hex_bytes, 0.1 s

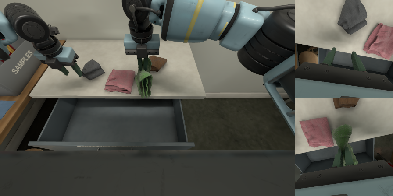R -17 315 345, 0 100 -1, 100 0 0, 9. L -322 349 348, -6 99 14, 100 6 -4, 49. Base. Head 0 58. Camera 1250, 0 85 53, 100 0 0

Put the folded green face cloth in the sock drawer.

78C79A811800800800F2D8097E88048008008008E6800800800800800
